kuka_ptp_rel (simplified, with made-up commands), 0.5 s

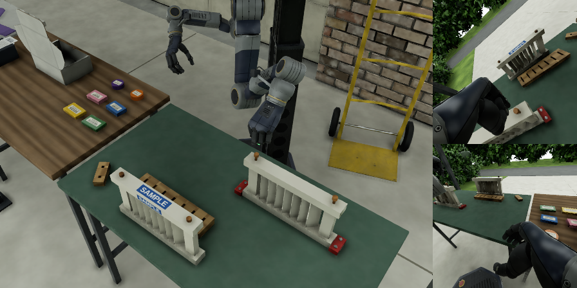R joints 22 -2 -23 103 52 -97 -26, 304 -21 128, -50 41 -76, 64 77 -1, 56, tips 15 11 124, 21 82 126, 4 82 125, -12 83 122, -28 85 109. L joints 86 30 23 106 25 -113 -48, 97 599 244, 3 1 -100, -70 -71 -3, 0, tips 21 -44 81, 17 -49 125, 6 -44 75, -10 -40 66, -22 -38 60. Torso joints 657. Base. Camera 279 1496 1109, -5 -72 -69, -100 8 -2

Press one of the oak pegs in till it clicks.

R: GRIP(56.3)
L: PTP_REL {A1 -0.25, A2 -11.35, A3 8.22, A4 1.84, A5 16.29, A6 13.46, A7 -7.88}
